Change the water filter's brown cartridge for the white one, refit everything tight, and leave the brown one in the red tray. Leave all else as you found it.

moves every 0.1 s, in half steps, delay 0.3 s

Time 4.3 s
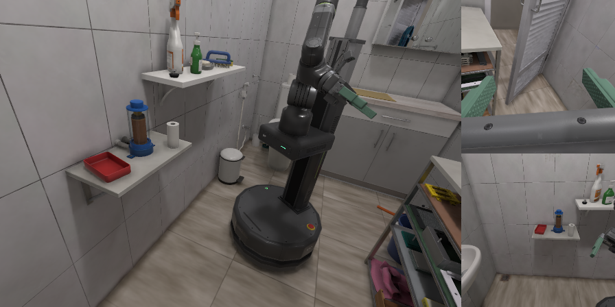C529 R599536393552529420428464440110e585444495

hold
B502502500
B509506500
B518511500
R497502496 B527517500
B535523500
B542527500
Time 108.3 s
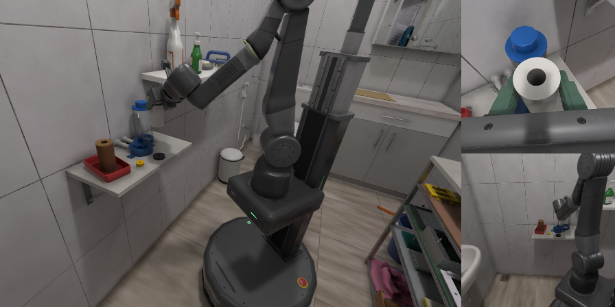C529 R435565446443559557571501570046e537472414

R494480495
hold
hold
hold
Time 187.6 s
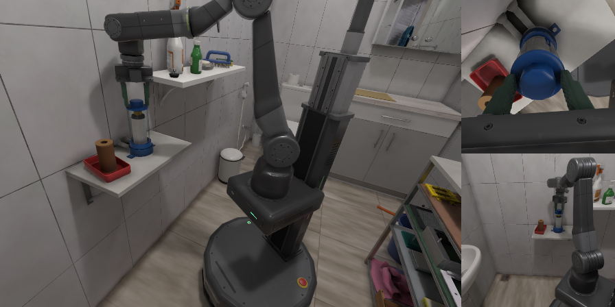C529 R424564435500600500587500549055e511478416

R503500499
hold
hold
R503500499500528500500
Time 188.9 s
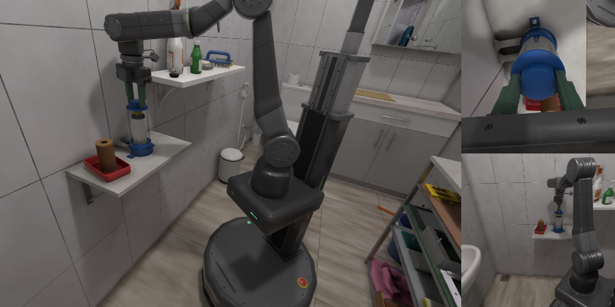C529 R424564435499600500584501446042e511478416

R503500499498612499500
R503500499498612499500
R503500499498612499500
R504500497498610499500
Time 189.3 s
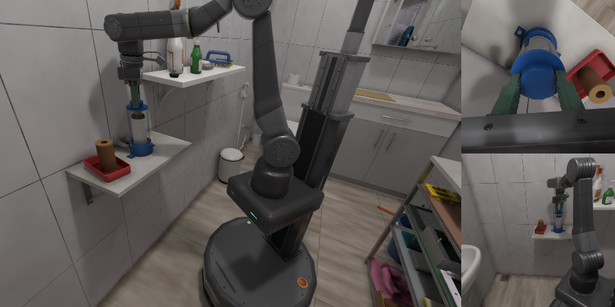C529 R424565435499600501518501402042e511478416

R504500497497610501500
R504500497497612501500
R504500497497612501500
R504500497497612501500
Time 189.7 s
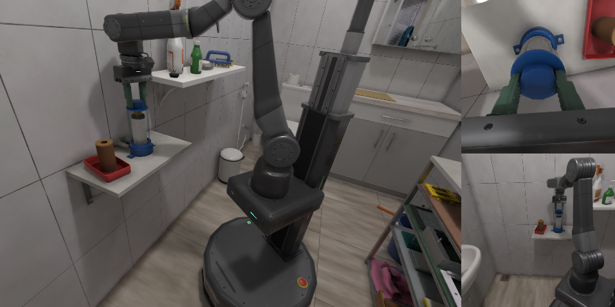C529 R424565435500600501448501414042e511479416

R504500497497612501500
R504500497499610502500
R504500497499610502500
R504500497499608502500
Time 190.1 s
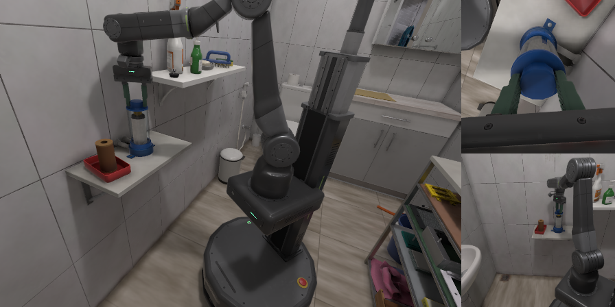C529 R424565435500600501400500490042e510479416

R503500499499594502500
R503500499499574502500
R501500498499542502500
hold
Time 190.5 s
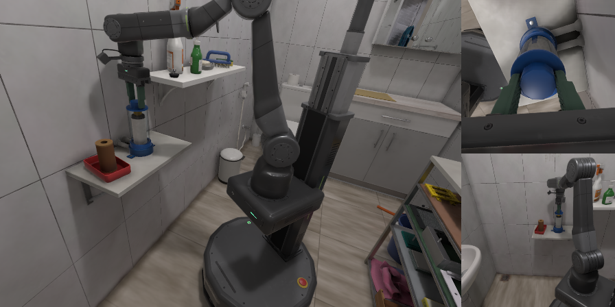C529 R424565435500600500423500564042e511479416

R503500499500518500500
hold
hold
R503500499500518500520
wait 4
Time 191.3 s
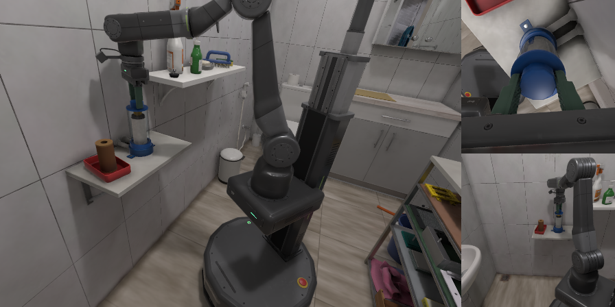C529 R424565435500600500436500577042e511479416

hold
hold
hold
R501488498
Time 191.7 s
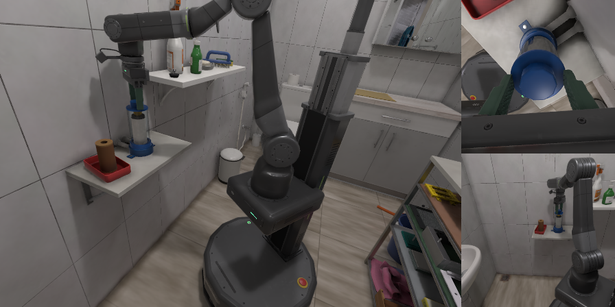C529 R424565435500600500441500581062e510479416

R504476497
R508460497
R517448497
R537440494
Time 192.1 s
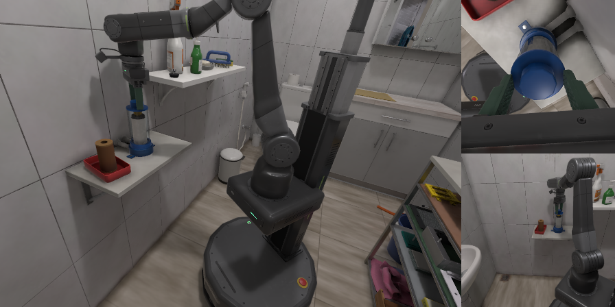C529 R424564435500600500442500582062e511479416

R556442490
R572450489
R575460488
R561472490
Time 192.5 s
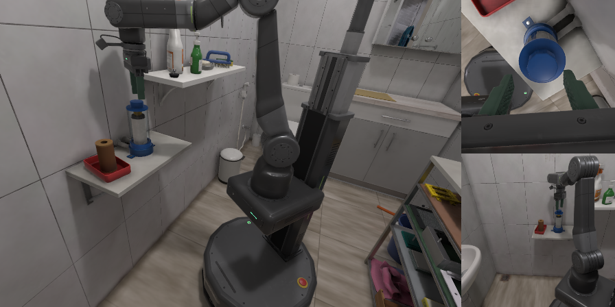C529 R428554434500600500442500582062e517476416

R539484493500500500500
R518494495
hold
hold
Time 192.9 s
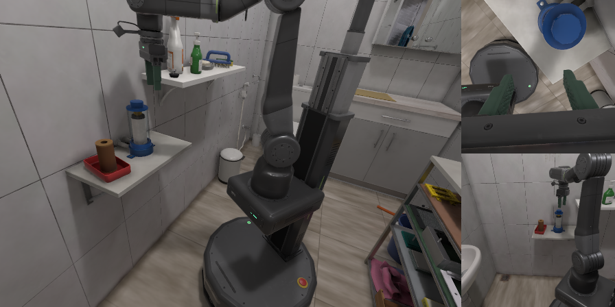C529 R442546432500600500442500582062e532473415

hold
hold
hold
hold
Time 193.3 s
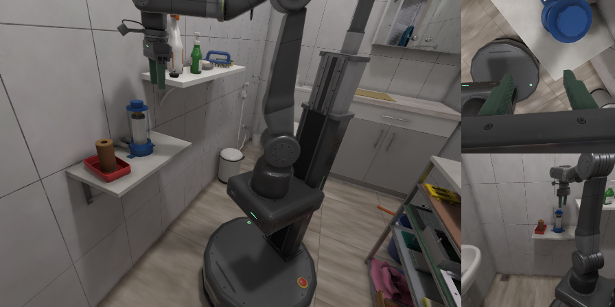C529 R444545432500600500442500582062e534472415

hold
hold
hold
hold
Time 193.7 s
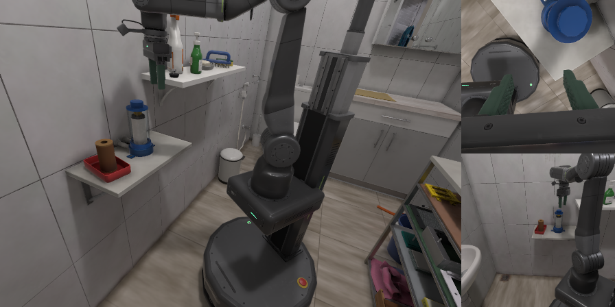C529 R444545432500600500442500582062e534472415

hold
hold
hold
hold
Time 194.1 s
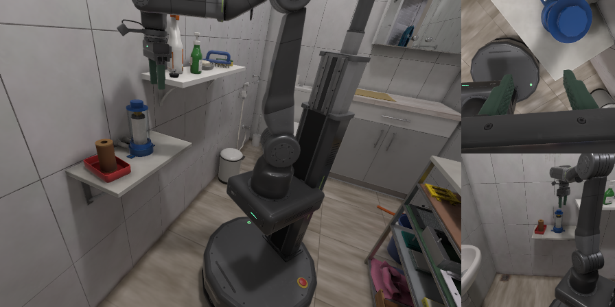C529 R444545432500600500442500582062e534472415

done
